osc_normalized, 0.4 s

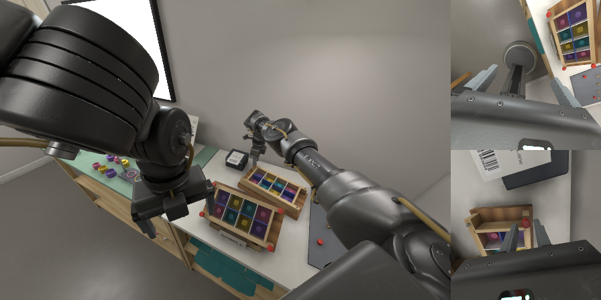R 663 -465 962, 0 0 -100, 62 -79 0, 32. L 316 -20 1240, 0 0 -100, 0 -100 0, 110. Base. Camera 130 -35 1546, 73 -32 -60, -40 -91 0

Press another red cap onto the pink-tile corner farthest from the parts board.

[-0.251, -0.015, 0.139, 0.003, 0.007, -0.002, 0.42, 0.000, 0.000, 0.000, 0.000, 0.000, 0.000, -1.00, 0.000, 0.000, 0.000]
